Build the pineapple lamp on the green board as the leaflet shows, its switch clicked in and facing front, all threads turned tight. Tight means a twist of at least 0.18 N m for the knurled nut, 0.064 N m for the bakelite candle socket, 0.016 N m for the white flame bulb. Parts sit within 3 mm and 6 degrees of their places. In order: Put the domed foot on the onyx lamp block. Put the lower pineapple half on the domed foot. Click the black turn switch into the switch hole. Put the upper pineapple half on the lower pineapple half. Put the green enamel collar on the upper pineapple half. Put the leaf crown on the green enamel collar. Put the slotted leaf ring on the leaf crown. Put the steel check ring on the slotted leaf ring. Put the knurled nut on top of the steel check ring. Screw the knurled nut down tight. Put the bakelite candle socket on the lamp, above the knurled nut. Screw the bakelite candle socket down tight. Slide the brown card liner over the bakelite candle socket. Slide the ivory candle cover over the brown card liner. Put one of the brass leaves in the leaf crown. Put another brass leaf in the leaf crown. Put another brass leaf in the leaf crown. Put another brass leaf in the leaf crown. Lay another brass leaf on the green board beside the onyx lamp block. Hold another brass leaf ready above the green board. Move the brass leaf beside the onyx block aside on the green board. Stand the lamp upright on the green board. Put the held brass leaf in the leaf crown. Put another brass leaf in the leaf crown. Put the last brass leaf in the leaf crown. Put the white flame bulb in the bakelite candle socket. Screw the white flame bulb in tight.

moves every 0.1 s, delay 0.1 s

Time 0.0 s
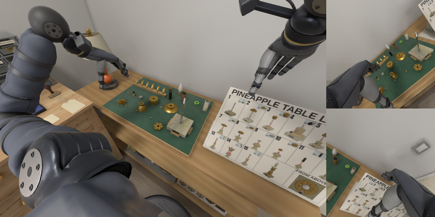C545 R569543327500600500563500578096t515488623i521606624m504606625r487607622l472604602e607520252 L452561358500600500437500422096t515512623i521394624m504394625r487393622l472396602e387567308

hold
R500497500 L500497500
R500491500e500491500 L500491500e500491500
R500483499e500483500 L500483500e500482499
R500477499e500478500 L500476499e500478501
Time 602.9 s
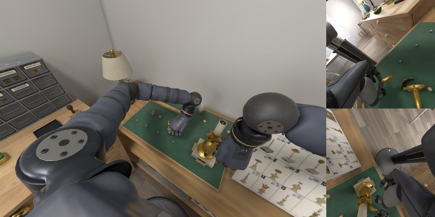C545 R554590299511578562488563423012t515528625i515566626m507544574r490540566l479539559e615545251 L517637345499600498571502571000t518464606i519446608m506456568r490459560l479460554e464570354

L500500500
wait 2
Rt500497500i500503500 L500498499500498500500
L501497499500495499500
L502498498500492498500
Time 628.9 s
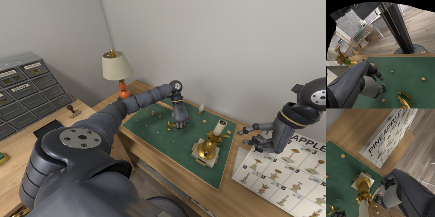C545 R574589309439572532554568451011t515528624i515566626m507544574r490540566l479539559e624546235 L520631350503600493482508598004t515468625i516439626m506457574r490459566l479461559e449592344

L491500506503518499500e501481510
L490500506503519499500e503480510
L491500506503519500500e504480509
L491500506502518501500e506480509
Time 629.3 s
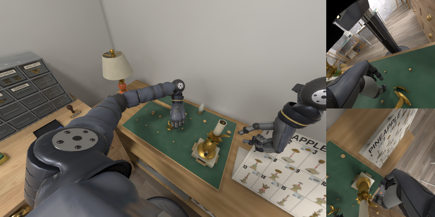C545 R574589309439572532554568451011t515528624i515566626m507544574r490540566l479539559e624546235 L516631353504600496510503599004t515468625i516439626m506457574r490459566l479461559e450584348

L492501506502517501500e507482508
L493502506502516502500e508486506
L494504505502514502500e508488505
L495505504502511501500e506490504
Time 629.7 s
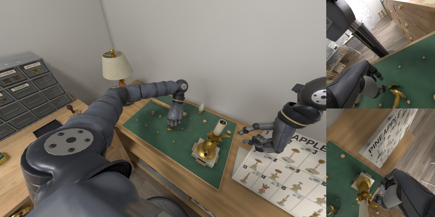C545 R574589309439572532554568451011t515528624i515566626m507544574r490540566l479539559e624546235 L513632356501600499535501594004t515468625i516439626m506457574r490459566l479461559e452577352

L497506503501507501500e504495502
L499507502
L499505500500501501500
hold
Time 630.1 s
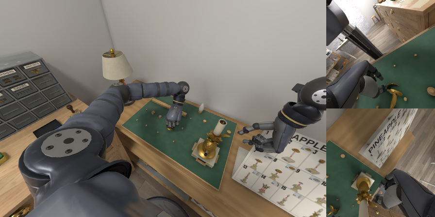C545 R574589309439572532554568451011t515528624i515566626m507544574r490540566l479539559e624546235 L512635357500600500543500590004t515468625i516439626m506457574r490459566l479461559e454574353

hold
hold
hold
L500505501500499499500
L499510501500498499500
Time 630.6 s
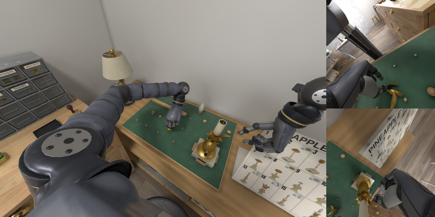C545 R574589309439572532554568451011t515528624i515566626m507544574r490540566l479539559e624546235 L512635357500600500543500590004t515468625i516439626m506457574r490459566l479461559e454575353

L498512501500498500500
L499513501500498500500
L499512500
L499510500
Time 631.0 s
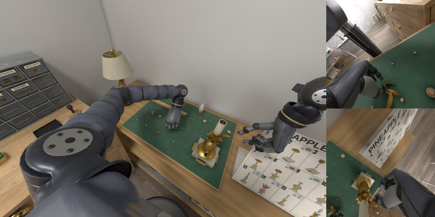C545 R574589309439572532554568451011t515528624i515566626m507544574r490540566l479539559e624546235 L511641357500600500540500592004t515468625i516439626m506457574r490459566l479461559e454577352

L500508500
L501506500
L500504500
hold
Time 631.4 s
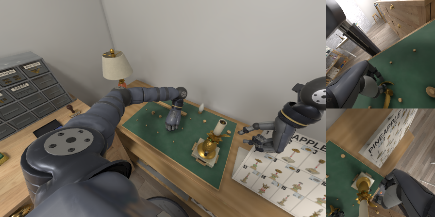C545 R574589309439572532554568451011t515528624i515566626m507544574r490540566l479539559e624546235 L511643357500600500540500592004t515467625i516439626m506457574r490459566l479461559e455578351

hold
R500500500 Lt500495500i500505500
Lt500494500i501506500
Lt500494500i501507500
Lt500493499i501507499
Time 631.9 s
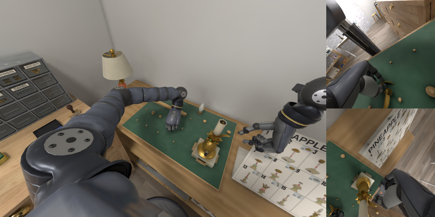C545 R574589309439572532554568451011t515528624i515566626m507544574r490540566l479539559e624546235 L511643358501600500540500592001t515466625i516443626m506457574r490459566l479461559e454578352

Lt500493499i500505499
Lt500496498i500505498m500500499
Lt500497499m500500498r500500498l500500499
Lm500500497l500500498
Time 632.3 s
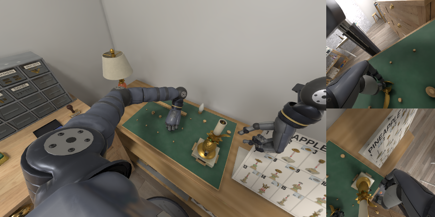C545 R574589309439572532554568451011t515528624i515566626m507544574r490540566l479539559e624546235 L511643358501600500540500592000t515461625i516446626m506457574r490459566l479461559e454578352

Lr500500497
L500501500
hold
L500498500
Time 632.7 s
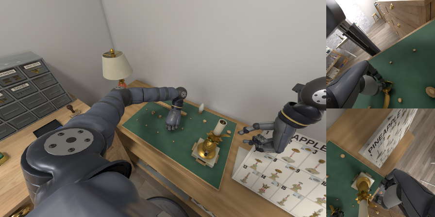C545 R575589309439572532554568451011t515528624i515566626m507544574r490540566l479539559e624546235 L511644357500600500540500592000t515461625i516446626m506457571r490459563l479461557e455578351

L500494500
L500489500
L500484500
L500480500
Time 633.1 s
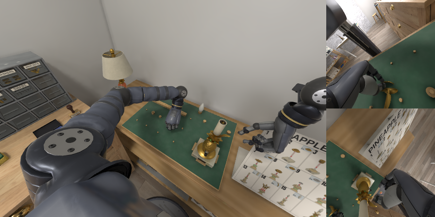C545 R574589309439572532554568451011t515528624i515566626m507544574r490540566l479539559e624546235 L511642357500600500540500592000t515462625i516447626m506457571r490459563l479461557e454577352

L499479500
L500483499e498488503
L500488500e499488503
L500494500
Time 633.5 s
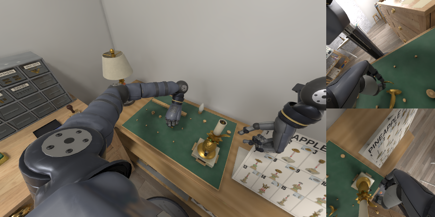C545 R574589309439572532554568451011t515528624i515566626m507544574r490540566l479539559e624546235 L511633357500600500540500592000t515462625i516447626m506457571r490459563l479461557e453574353

L500498500
hold
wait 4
R500496499500499499500t500497501i500503500
R501491499500496499500
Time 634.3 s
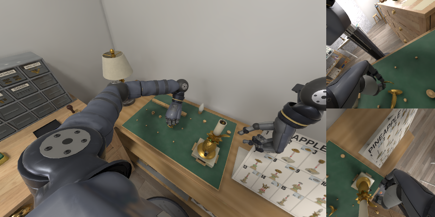C545 R574589309439572532554568451011t515528624i515566626m507544574r490540566l479539559e624546235 L511632357500600500540500592000t515462625i516447626m506457571r490459563l479461557e453572353

R501485499499492498500t500498500
R501480499498488496500
R500477501498485495500e492479511
R499477503498483495500e490471510
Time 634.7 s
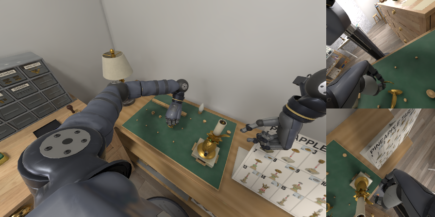C545 R575584308438574526560566455015t515526625i515568626m507544574r490540566l479539559e623542237 L511632357500600500540500592000t515462625i516447626m506457571r490459563l479461557e453572353

R498479504498482495500e488471512
R498481505498482495500e487472511
R497484506498482495500e486474511
R496485506498482495500e484474511 L500500499
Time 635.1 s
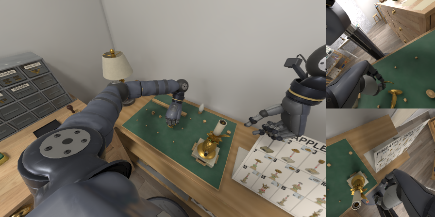C545 R575574309440580505576559473015t515525624i515568626m507544574r490540566l479539559e618530242 L511632357500600500540500592000t515462625i516447626m506457571r490459563l479461557e453572353

R494486507499482494500e484476510 L501497499501498500500
R494488508500482494500e483477510 L503494498501496499500
R494489509500482495500e484483510 L506493496501492499500
R493490509499482495500e485488511 L509494493502488499500
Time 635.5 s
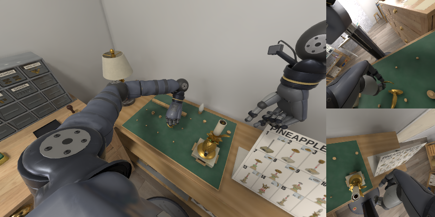C545 R573569311446584490584553491015t515525624i515568626m507544574r490540566l479539559e611520246 L511631357500600501538499592000t515462625i516447626m506457571r490459563l479461557e452572353

R493492509499482495500e484485510 L511496492503484499500
R493493509500482495500e484484508 L512498491503482499500
R492493509501482495500e486490508 L513498491503482499500
R491493508501482495500e488495509 L513498491504481500500
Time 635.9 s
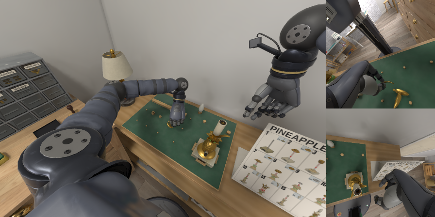C545 R570565315459588474587546517015t515525624i515568626m507544574r490540566l479539559e604514251 L516629354501600505516495599000t515462625i516447626m506457571r490459563l479461557e450572353

R491494508500482495500e489496509 L514498492503481501500
R491495509500482495500e489496508 L513498493502481501500
R491496509501482496500e490497507 L513498494502482501500
R491497508501482496500 L512497494502482502500
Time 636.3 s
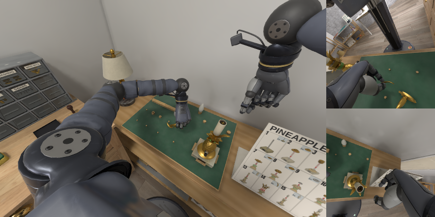C545 R567563318472590466583540538015t515525624i515568626m507544574r490540566l479539559e599511255 L521628351498600509491491599000t515462625i516447626m506457571r490459563l479461557e449572353

R491497508501482495500 L512495494502481503500
R490498508501482495500 L512494495501481504500
R489499507501482495500 L512492497500482505500
R489499507501482495500 L511491499500483507500
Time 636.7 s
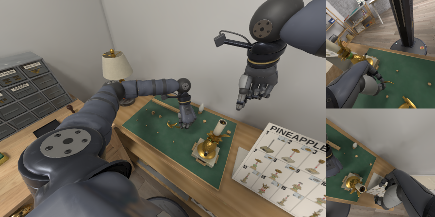C545 R564561322491592461570533563015t515525624i515568626m507544574r490540566l479539559e595510258 L527626348490599510461487591000t515462625i516447626m506457571r490459563l479461557e449572353

R489500507502482495500 L510489500499483508500
R489501507502482495500 L510488500498484509500
R488502507502482495500e494497503 L509486501498485511500
R488502506502483495500e494497502 L508485502497486512500
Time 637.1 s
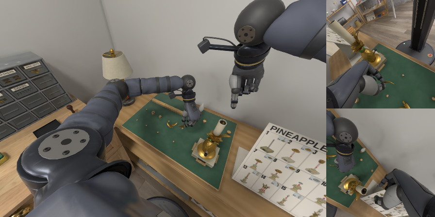C545 R559561326509592463553527580015t515525624i515568626m507544574r490540566l479539559e592510260 L531621348476597504441482579000t515462625i516447626m506457571r490459563l479461557e454570354

R488503506502482495500e497502504 L508484503496487513500
R487505506502482496500e499506505 L508484504496487513500
R487506507502482496500e499505505 L508484504496488514500
R487506506503482495500 L506484504495488514500
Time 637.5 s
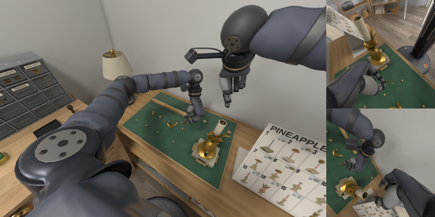C545 R555563329525592470531522593015t515525624i515568626m507544574r490540566l479539559e590511261 L534615349458591493430474567000t515462625i516447626m506457571r490459563l479461557e463567355

R486507506503482495500 L505484505495489513500
R484509506503483495500 L505485504495490512500
R484511506503483494500 L504487504496492511500
R484512506504482494500 L503490504497494509500
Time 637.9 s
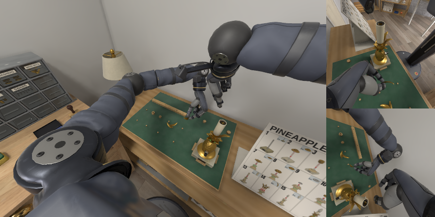C545 R549566332538591482507516598015t515525624i515568626m507544574r490540566l479539559e589512263 L536608350444580478426464557000t515462625i516447626m506457571r490459563l479461557e471563355

R483513506504482495500e501514507 L502494502498496506500
R482515506504482495500e502519509 L501496500499497503500e504495500
R481517507505483495500e501519509
R481518507505483495500e502523510 L500499501
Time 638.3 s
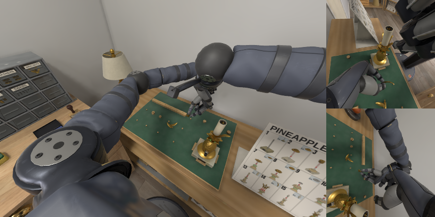C545 R542571336549587499481512598015t515525624i515568626m507544574r490540566l479539559e589517266 L536604351438573471426459553000t515462625i516447626m506457571r490459563l479461557e476561354

R480521507505482495500e502527511 L500500500499500500500
R481522508505483495500e501530511
R482525508506484495500e501533510
R483525508506485496500e502535508
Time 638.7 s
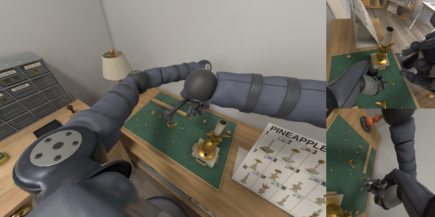C545 R533580340553583519457507590015t515525624i515568626m507544574r490540566l479539559e589529271 L536604351438573470426459553000t515462625i516447626m506457571r490459563l479461557e476561354

R487525508505487497500e503537506
R492523507504490498500e502533504
R497517506502494499500e503525501
R501510504501497499500e502518500
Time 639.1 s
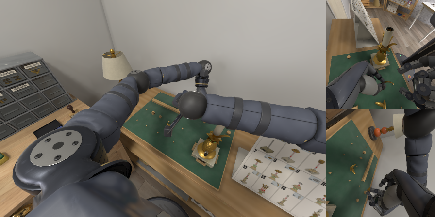C545 R528591344552578535441503581015t515525624i515568626m507544574r490540566l479539559e590543274 L537604351438573470426459553000t515462625i516447626m506457571r490459563l479461557e476561354

R502504502e501510500
hold
R500500500
hold
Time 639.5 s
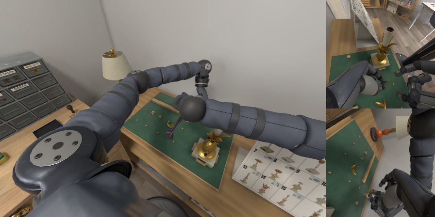C545 R528593345552577537439503579015t515525624i515568626m507544574r490540566l479539559e590548274 L536604351438573470426459553000t515462625i516447626m506457571r490459563l479461557e476561354

hold
hold
R501503499502500500500t500503499i500497499
R501507498505500500500m500500499r500500499l500500499e504515498 Le500500500
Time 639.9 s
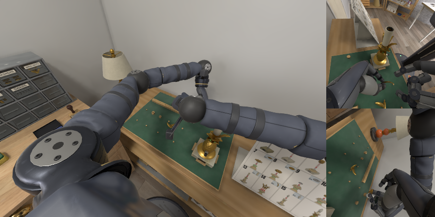C545 R528593345552577537439503579015t515526624i515568626m507544574r490540566l479539559e590548274 L536604351438573470426459553000t515462625i516447626m506457571r490459563l479461557e476561354

R502510498507500500500t500501500m499500500r499500500l500501500e504523497
R502511498507499500500t500501500i500499500m500500499r500500499l500500499e505522496
R503513501506499500500m500500498r500500499l500500499e505524495
R505514503504499499500r500500498e503527495
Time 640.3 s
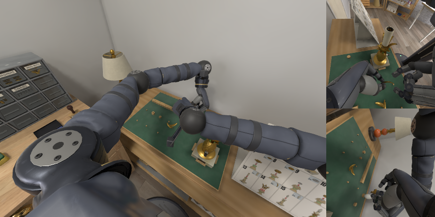C545 R528598345551573545438495578012t515528624i515565625m506544573r490540565l479539559e592556273 L536604351438573470426459553000t515462625i516447626m506457571r490459563l479461557e476561354

R507511505502500499500e503520495
R506508504e502509497
Rr500501499l500500499
R500501500
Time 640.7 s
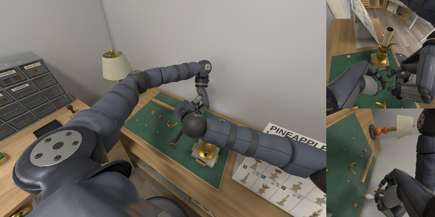C545 R531602347552572547438494578011t515528624i515565625m506544572r490540564l479539558e594564271 L536604351438573470426459553000t515462625i516447626m506457571r490459563l479461557e476561354

hold
hold
R500500500t500501501i500499501m500500502r500499503l501500503
Rt500503501i500497501
Rt500504500i500496500l500500502
